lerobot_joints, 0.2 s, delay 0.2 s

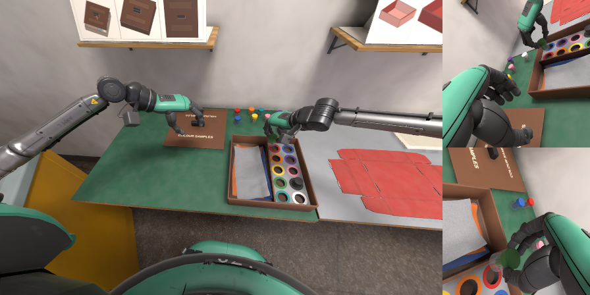R joints 100 51 -113 107 57 -36 28, 537 -131 136, 18 -12 -98, 72 69 4, 24, tips 15 25 124, 24 65 126, 6 64 125, -10 43 56, -22 42 51. L joints 31 64 -25 121 -93 56 160, 455 163 227, 13 -20 -97, -54 81 -24, 50, tips 15 -14 124, 21 -79 126, 4 -79 125, -13 -79 122, -28 -82 109. Torso joints 273. Base. Head 8 46. Camera 120 11 560, 62 10 -78, 14 -99 -1
{"right_j1.pos": 100.1, "right_j2.pos": 50.9, "right_j3.pos": -113.4, "right_j4.pos": 107.4, "right_j5.pos": 56.5, "right_j6.pos": -36.4, "right_j7.pos": 27.8, "right_grip.pos": 25, "right_thumb_x.pos": 14.7, "right_thumb_y.pos": 25.3, "right_thumb_z.pos": 124.3, "right_index_x.pos": 24.2, "right_index_y.pos": 65.2, "right_index_z.pos": 125.6, "right_middle_x.pos": 6.0, "right_middle_y.pos": 64.2, "right_middle_z.pos": 124.8, "right_ring_x.pos": -9.9, "right_ring_y.pos": 43.3, "right_ring_z.pos": 55.8, "right_little_x.pos": -21.8, "right_little_y.pos": 41.9, "right_little_z.pos": 51.0, "left_j1.pos": 31.2, "left_j2.pos": 63.6, "left_j3.pos": -24.6, "left_j4.pos": 120.8, "left_j5.pos": -93.1, "left_j6.pos": 56.3, "left_j7.pos": 160.3, "left_grip.pos": 52, "left_thumb_x.pos": 14.6, "left_thumb_y.pos": -14.2, "left_thumb_z.pos": 124.2, "left_index_x.pos": 20.7, "left_index_y.pos": -79.4, "left_index_z.pos": 125.6, "left_middle_x.pos": 3.7, "left_middle_y.pos": -79.1, "left_middle_z.pos": 125.3, "left_ring_x.pos": -12.9, "left_ring_y.pos": -79.4, "left_ring_z.pos": 122.0, "left_little_x.pos": -27.8, "left_little_y.pos": -81.5, "left_little_z.pos": 109.3, "t1.pos": 272.5, "forward.pos": 0.0, "left.pos": 0.0, "turn_left.pos": 0.0, "pan.pos": 8.0, "tilt.pos": 46.0}

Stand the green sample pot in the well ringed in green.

{"right_j1.pos": 98.2, "right_j2.pos": 59.8, "right_j3.pos": -113.7, "right_j4.pos": 123.3, "right_j5.pos": 39.9, "right_j6.pos": -47.6, "right_j7.pos": 48.0, "right_grip.pos": 10, "right_thumb_x.pos": 16.0, "right_thumb_y.pos": 37.0, "right_thumb_z.pos": 121.3, "right_index_x.pos": 23.1, "right_index_y.pos": 58.2, "right_index_z.pos": 123.8, "right_middle_x.pos": 5.9, "right_middle_y.pos": 61.6, "right_middle_z.pos": 123.9, "right_ring_x.pos": -10.0, "right_ring_y.pos": 43.5, "right_ring_z.pos": 55.4, "right_little_x.pos": -21.4, "right_little_y.pos": 41.9, "right_little_z.pos": 51.0, "left_j1.pos": 31.1, "left_j2.pos": 63.6, "left_j3.pos": -24.6, "left_j4.pos": 120.8, "left_j5.pos": -93.2, "left_j6.pos": 56.3, "left_j7.pos": 160.3, "left_grip.pos": 52, "left_thumb_x.pos": 14.7, "left_thumb_y.pos": -13.9, "left_thumb_z.pos": 124.2, "left_index_x.pos": 20.7, "left_index_y.pos": -79.6, "left_index_z.pos": 125.6, "left_middle_x.pos": 3.7, "left_middle_y.pos": -79.2, "left_middle_z.pos": 125.3, "left_ring_x.pos": -12.9, "left_ring_y.pos": -79.6, "left_ring_z.pos": 122.0, "left_little_x.pos": -27.7, "left_little_y.pos": -81.7, "left_little_z.pos": 109.3, "t1.pos": 272.7, "forward.pos": 0.2, "left.pos": 0.0, "turn_left.pos": 0.0, "pan.pos": 8.1, "tilt.pos": 46.0}
